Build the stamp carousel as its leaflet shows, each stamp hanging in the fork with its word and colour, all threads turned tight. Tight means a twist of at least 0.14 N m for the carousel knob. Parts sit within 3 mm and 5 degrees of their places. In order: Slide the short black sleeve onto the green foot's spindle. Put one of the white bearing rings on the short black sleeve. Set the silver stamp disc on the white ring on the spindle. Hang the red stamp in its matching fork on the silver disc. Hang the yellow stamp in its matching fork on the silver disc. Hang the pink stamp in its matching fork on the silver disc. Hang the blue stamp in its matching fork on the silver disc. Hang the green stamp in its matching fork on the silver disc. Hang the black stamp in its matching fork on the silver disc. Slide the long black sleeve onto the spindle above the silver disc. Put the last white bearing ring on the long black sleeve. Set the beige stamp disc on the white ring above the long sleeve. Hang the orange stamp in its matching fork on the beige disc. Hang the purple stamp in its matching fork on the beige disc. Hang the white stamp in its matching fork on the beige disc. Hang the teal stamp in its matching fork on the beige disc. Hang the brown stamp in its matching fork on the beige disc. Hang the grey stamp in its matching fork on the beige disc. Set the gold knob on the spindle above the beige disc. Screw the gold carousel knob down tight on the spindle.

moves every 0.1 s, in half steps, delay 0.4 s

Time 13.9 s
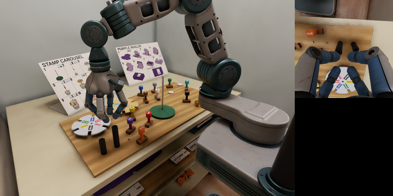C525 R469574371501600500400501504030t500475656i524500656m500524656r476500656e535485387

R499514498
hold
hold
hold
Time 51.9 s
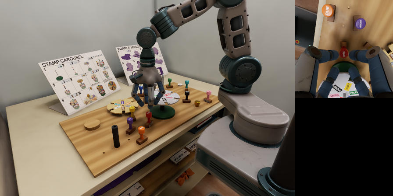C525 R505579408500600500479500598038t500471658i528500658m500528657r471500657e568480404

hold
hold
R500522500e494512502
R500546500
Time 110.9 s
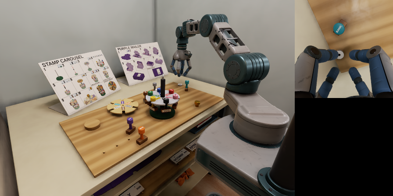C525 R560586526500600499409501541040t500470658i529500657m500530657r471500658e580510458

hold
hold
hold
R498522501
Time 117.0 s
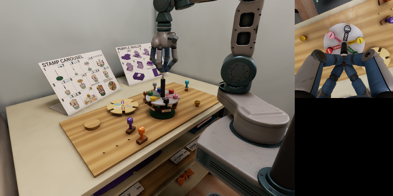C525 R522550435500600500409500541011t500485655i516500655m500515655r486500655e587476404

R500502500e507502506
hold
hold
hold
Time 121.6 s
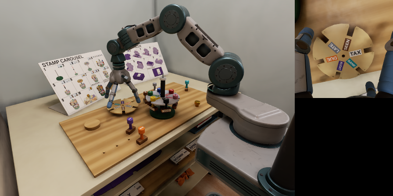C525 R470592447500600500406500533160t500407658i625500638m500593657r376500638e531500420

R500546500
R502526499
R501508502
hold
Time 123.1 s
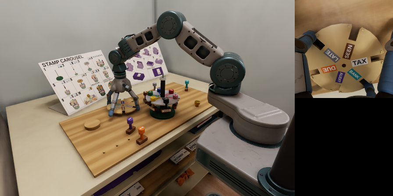C525 R470604448500600500406500533151t500415658i625500638m500585657r376500638e529505422

Rt500506501
Rt500507500m500492501
Rt500507501m500491502
Rt500507501m500490502
Rt500508501
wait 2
Rt500508501m500495502
hold
Rt500508501m500495502
Rt500505501i499500501m500490503r501500501
Rt500506501i496500503m500487503r504500503
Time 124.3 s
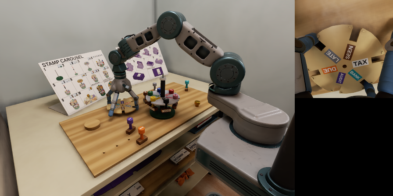C525 R470604448500600500406500533144t500421656i625500638m500584656r376500638e529505422

Ri494500505r506500505
Ri493500506r507500506
Ri493500505r507500505
Ri493500505r507500505
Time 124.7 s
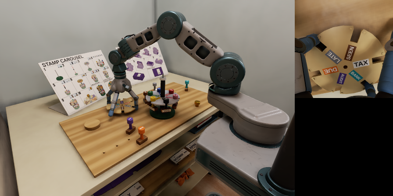C525 R470604448500600500406500533145t500423657i624500638m500587656r376500638e529505422

Ri494500504r506500504
R500496500i495500504r505500503
R500480500
R502458499
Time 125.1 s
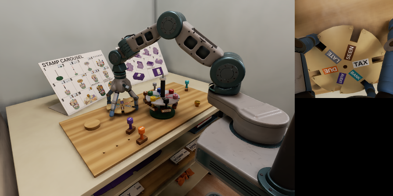C525 R470604448500600500406500533144t500423657i616500645m500586656r385500645e529505422

R513434495
R524414491500502500500
R539400486
R553396481499504498500
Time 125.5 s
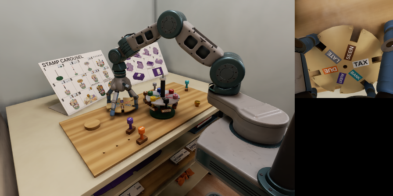C525 R470602448500600500406500533144t500423657i610500649m500586656r390500648e529504422

R562396477499504498500
R566398476499504498500
R570402476i501500499r500500501
R575406477499502498500
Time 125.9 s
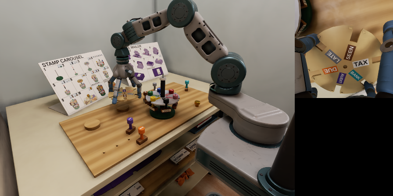C525 R476582445499600500406499534144t500423657i609500650m500586656r391500649e538495419

R582412479
R591420480i499500500
R602440482499496498500
R608466486499494498500r499500499
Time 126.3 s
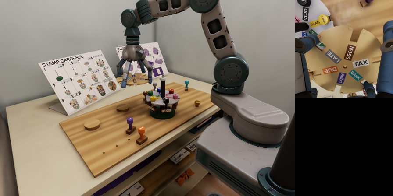C525 R491561440500600500407499537144t500423657i610500649m500586656r390500649e554483413

R593500492497494499500
R568530494497494499500e560498495
R535542498r501500500
R513536500
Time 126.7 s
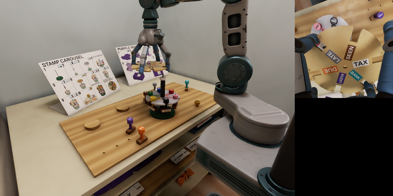C525 R511546436499600501407499536144t500423657i609500649m500586656r391500650e575477407

R500520500
hold
hold
hold
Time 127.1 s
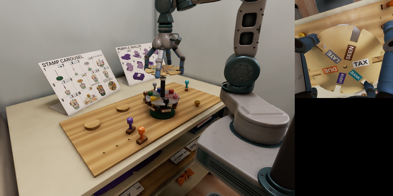C525 R524552435500600500406500533144t500423657i609500649m500586656r391500649e588477405

R498504501
R498508501503500501500
R498510501
R499508498
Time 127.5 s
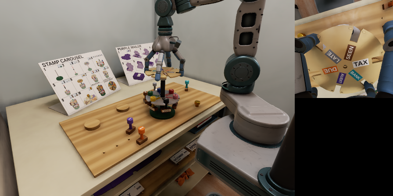C525 R523554435500600500406500533144t500423657i609500649m500586656r391500649e588477405

hold
hold
hold
R500506500
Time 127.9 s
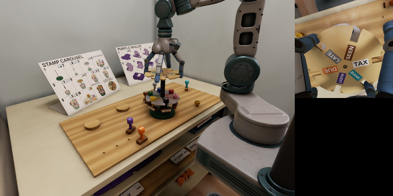C525 R523556435499600501406499533144t500423657i609500649m500586656r391500649e588477405

R501514502
R501516502
R500514500
hold
hold
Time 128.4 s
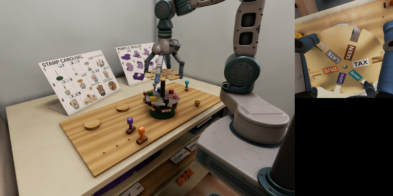C525 R523557435499600501406499533144t500423657i609500649m500586656r391500649e587477405

hold
hold
R500500500t500505501
Rt500500502i504500498m500494503r496500498
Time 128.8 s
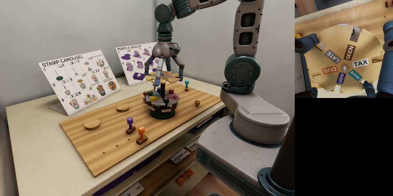C525 R523560435499600501406499533143t500423657i609500649m500585656r391500649e587477405

Rt500491502i511500493m500502502r489500493
Rt500489501i514500490m500508501r486500490
Rt500487499m500509500
R500498500i506500495m500507499r494500495
R498482501
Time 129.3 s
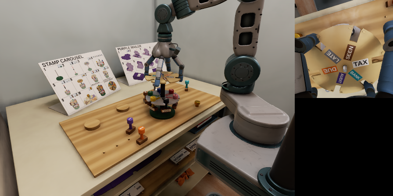C525 R523560435499600501406499533144t500422657i610500649m500585657r390500649e587477405

R496462501m500500501
R496454501m500499500
R498458501
R500474500
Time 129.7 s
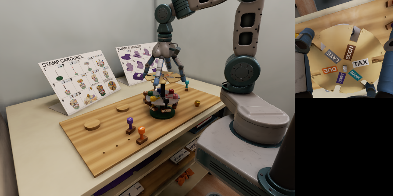C525 R523560435499600501406499533160t500407657i623500639m500594657r377500639e587477405

hold
hold
hold
Ri499500501r501500501
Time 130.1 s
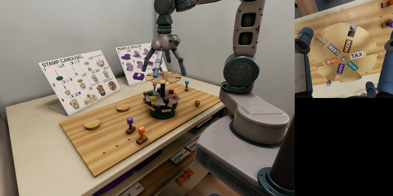C525 R522551435499600501406499533160t500406657i624500638m500593657r376500638e588476404

Ri492500507r508500507
Ri481500513r519500513
Ri474500516r526500516
Ri477500512r523500512
Ri486500507r514500507
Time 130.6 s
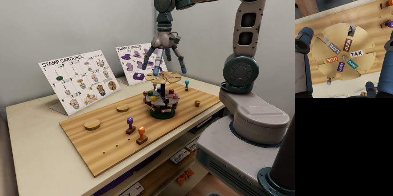C525 R522550435499600501406499533160t500406657i624500638m500593657r376500638e588476404

hold
hold
hold
R500492500t500512500i488500500m500487500r512500500
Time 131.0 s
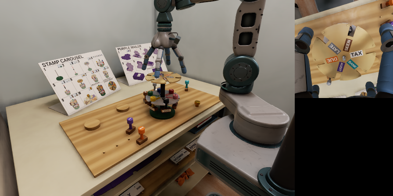C525 R522550435499600501406499533160t500406657i600500654m500593657r400500654e588476404

R499484498i488500500
R498476494t500511500i489500500m500488500r511500500
R493472488500498500500t500511500i489500500m500489500r511500500
R489474474500496500500t500512500i489500500m500488500r511500500
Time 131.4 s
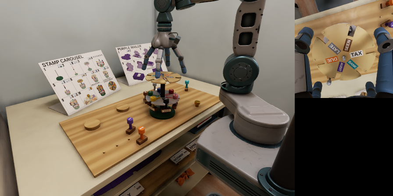C525 R522550435499600501406499533160t500407657i593500658m500593657r407500658e588476404

R484480461499496498500t500511500i489500500m500489500r511500500
R478490453500496500500t500511500i489500500m500489500r510500500
R475500449500494500500t500512500i489500500m500489500r511500500
R476506447500492500500t500511500i489500500m500489500r511500500
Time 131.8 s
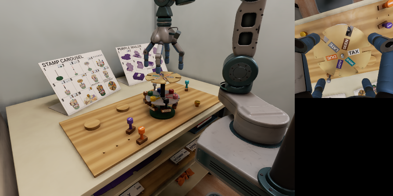C525 R522545433499600501405499532133t500424658i577500658m500576658r423500658e588476404

R476512447498494501500t500512500i489500500m500489500r511500500
R478518446497494499500t500512500i489500500m500488500r511500500
R479520448499494498500t500512500i488500500m500488500r511500500
R477520449500494500500t500512500i488500500m500488500r512500500
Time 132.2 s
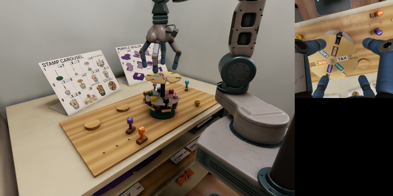C525 R517543423500600501404499528104t500439658i564500658m500562658r436500658e587476403

R478522451498494501500t500513500i487500500m500488500r513500500
R478524451498492501500t500513500i487500500m500487500r513500500
R480528452500494500500t500511499i486500499m500487499r513500499
R481532454500494500500i488500499m500492499r513500499
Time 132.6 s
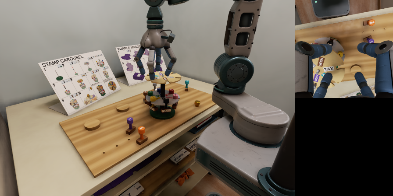C525 R512547413500600501403500524079t500452658i552500658m500550658r447500658e583476402

R482536457t500503500i494500500m500494500r506500500
R483538459498496501500i496500500m500496500r505500500
R483540459498494501500t500503500i496500499m500496499r504500499
R484542461500494500500t500501500i499500500m500499500r501500500
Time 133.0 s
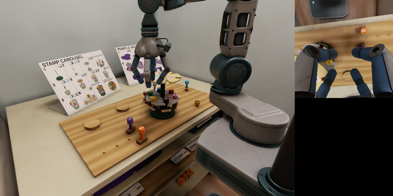C525 R507553401500600501402500519045t500470657i534500658m500534657r464500658e579476401

R484542463500496500500t500499500r501500500
R484544463499496503500
R487544464499496503500t500499500
R488544468500496500500m500499500
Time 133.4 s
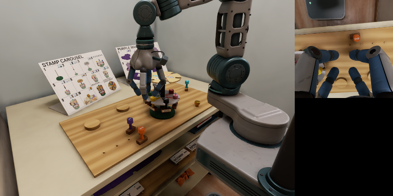C525 R503561392500600500401500515037t500473657i528500657m500529657r471500657e573477400

R487542471500496500500
R492538479
R496532489
R498522494
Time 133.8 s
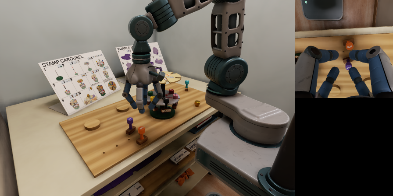C525 R500571384500600500401500513039t500471657i529500657m500529657r472500657e566477397

R499516498
hold
R500502500
hold
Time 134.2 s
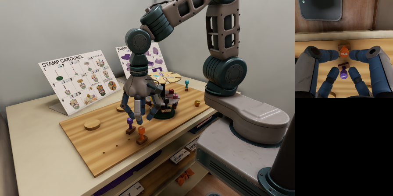C525 R498579380500600500401500511038t500471657i529500657m500528657r472500657e559478395

hold
R501522502
R501546502
R500552500e475516496
R500546500500498500500
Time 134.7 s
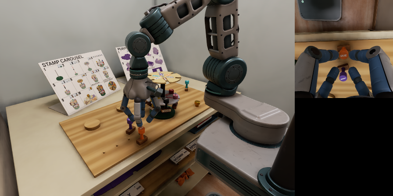C525 R498581380500600500401500511038t500471657i529500657m500528657r472500657e558478395

R503526501
hold
R500500500
hold
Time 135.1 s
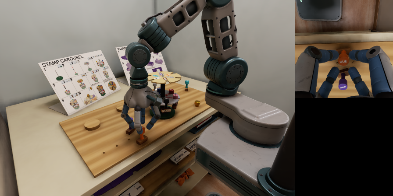C525 R498590380500600500401500511038t500471657i529500657m500528657r472500657e554480394

Rt500505500i495500500m500496500r505500500
hold
Rt500505500i495500500m500495500r505500500
R500500500500502500500t500505500i495500500m500495500r505500500
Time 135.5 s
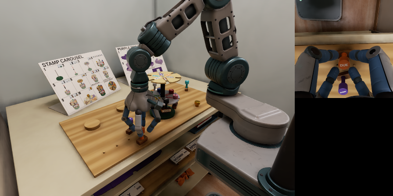C525 R498592380500600500401500510038t500471657i529500657m500528657r472500657e552481393

Rt500505500i495500500m500495500r505500500
Rt500505500i495500500m500495500r505500500
Rt500501500i499500500m500499500r501500500
Rt500505497i492500496m500493496r507500496
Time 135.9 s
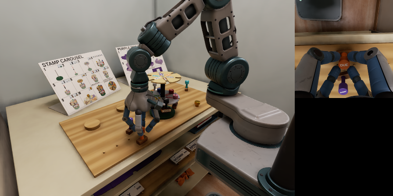C525 R498592380500600500401500511028t500477657i524500658m500524657r477500657e552481394

R500496500t500509495i486500493m500486493r514500493
R503474501t500512494i481500490m500482490r518500490
R507448506500504500500r517500491
R523422521500518500500m500483491
R541404536500530500500
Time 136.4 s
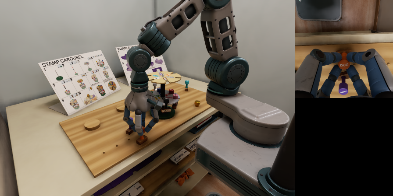C525 R498592380500600500401500511023t500480658i521500658m500522658r479500658e552481394

R553398545500538500500
R556400550499542498500
R560404553499544498500
R562408558499546498500
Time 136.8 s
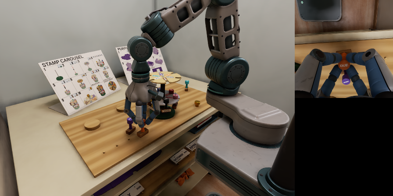C525 R500581382500600500401500517020t500481657i520500657m500520657r481500657e560479396

R564412564501550497500
R564418570501550497500
R565428578499552498500
R566440587499554498500
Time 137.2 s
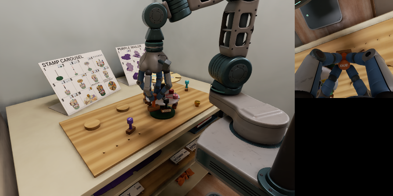C525 R512560392499600500411499545020t500481657i520500657m500520657r481500657e582477401

R565456596501554497500
R563472603501554497500
R559488610499554498500
R554504612500554500500e500492500
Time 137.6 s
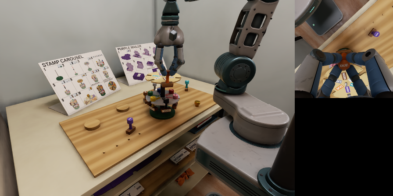C525 R526542407499600500433500575020t500481657i520500657m500520657r481500657e599478401

R546526613500556500500e490490514
R535544608500556500500
R508564585502550499500
R484576555502542499500
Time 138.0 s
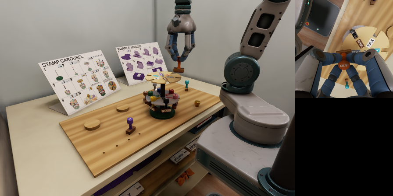C525 R540535429500600500468500595020t500481657i520500657m500520657r481500657e604478397

R472564521502528499500
R469544496503516501500
R478522491
hold
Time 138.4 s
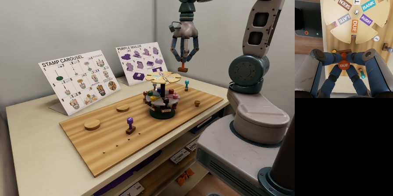C525 R547544450500600499507501600020t500481657i520500657m500520657r481500657e600476402

hold
hold
R490500489
R479500478
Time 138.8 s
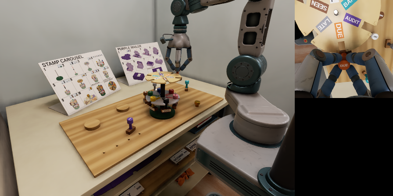C525 R541554452500600500522500598020t500481657i520500657m500520657r481500657e595476405

R473500474
R472500476
R478504480
R484508487
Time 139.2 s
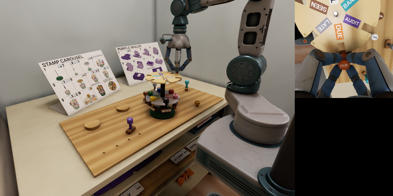C525 R541554451500600500522500598020t500481657i520500657m500520657r481500657e595476405

R493506494
hold
hold
R500500500t500508496i486500493m500487494r513500494
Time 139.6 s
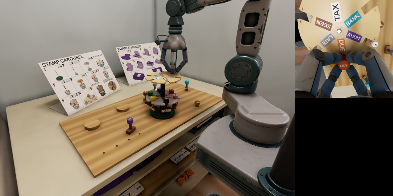C525 R535554446500600500521500598020t500481657i520500657m500520657r481500657e593476404

Rt500503499i495500498m500496498r504500498
Rt500499500i501500500m500501500r499500500
Rt500497500i503500500m500503500r497500500
Rt500495500i505500500m500505500r495500500
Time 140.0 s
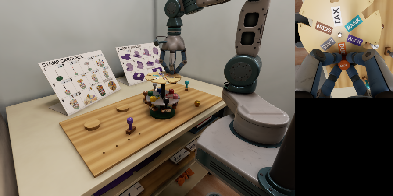C525 R534555445500600500521500598020t500481657i520500657m500520657r481500657e592476404

R500496500t500492500i507500500m500508500r492500500
R500474500t500494500m500505500
R497450497i503500500r496500500
R477444477r499500500
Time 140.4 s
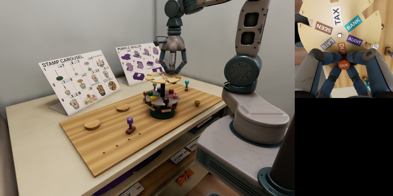C525 R534555445500600500521500598024t500479657i522500658m500522657r479500657e592476404

R453452453
R428476431499498498500
R414502416499496498500
R409522410
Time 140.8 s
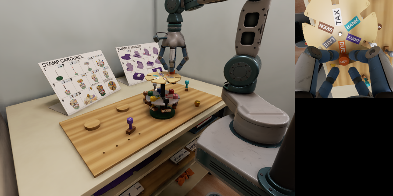C525 R534551445500600500521500598037t500472657i528500658m500528657r472500657e593476403

R411532409
R415544412
R417554418
R425570423e428508496
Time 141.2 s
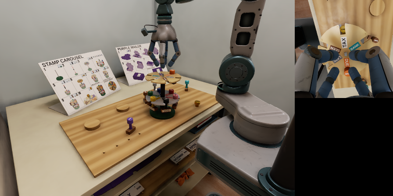C525 R520544432500600500520500598038t500472657i528500658m500528657r471500657e586476403

R433584429
R441594437499502503500
R448596445
R465582464
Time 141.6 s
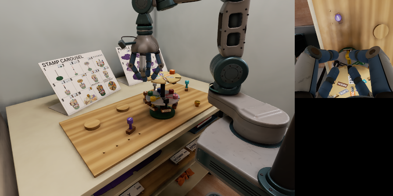C525 R501553413501600500520500598038t500472657i528500658m500528657r471500657e571477401

R486560484
R497532497
R500510500501502502500
R501500502
